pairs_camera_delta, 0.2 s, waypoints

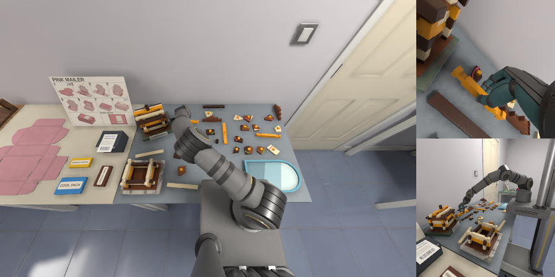R -139 -114 885, -1 53 85, -1 -85 53, 10, tips 13 28 105, 18 51 105, 3 51 105. Base. Head 0 58. Camera 745, 0 -53 -85

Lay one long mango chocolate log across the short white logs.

position x=+4 y=+26 z=-49 rotation rx=-0.1 ry=+0.1 rz=+0.0 grip=-10 thumb thumb_x=+1 thumb_y=+8 thumb_z=-2 index index_x=+0 index_y=-6 index_z=-2 middle middle_x=+0 middle_y=-3 middle_z=-1 | base forward=+0 left=+0 turn_left=+0.0
